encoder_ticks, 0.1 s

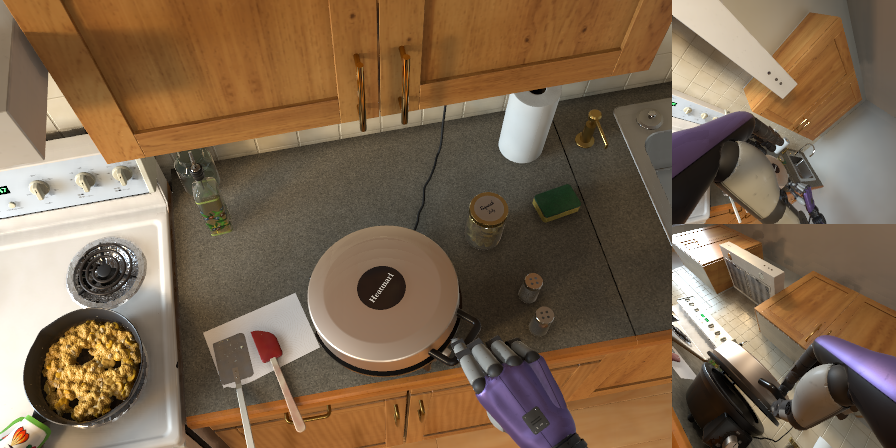R joints 15 25 46 61 102 -75 -105, 765 -798 173, 83 23 -51, 41 38 83, 0, tips 26 66 218, 28 101 219, 11 77 112, -17 72 100, -38 73 90. L joints 38 25 -17 131 72 -66 82, 582 14 671, -24 -96 -17, -97 24 4, 168, tips 26 18 216, 37 -182 218, 7 -183 219, -22 -184 213, -49 -181 180. Torso joints 743. Camera 359 -567 1533, 48 -2 -88, -16 -98 -7
2222,2331,2571,2744,3207,1193,851,0,26,66,218,28,101,219,11,77,112,-17,72,100,-38,73,90,2477,2332,1853,3540,2864,1300,2982,168,26,18,216,37,-182,218,7,-183,219,-22,-184,213,-49,-181,180,743

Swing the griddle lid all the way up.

2220,2326,2561,2818,3192,1215,915,0,28,84,212,31,85,214,11,78,110,-18,74,98,-38,73,89,2476,2332,1854,3541,2863,1300,2982,168,26,18,216,37,-182,218,7,-183,219,-22,-184,213,-49,-181,180,744
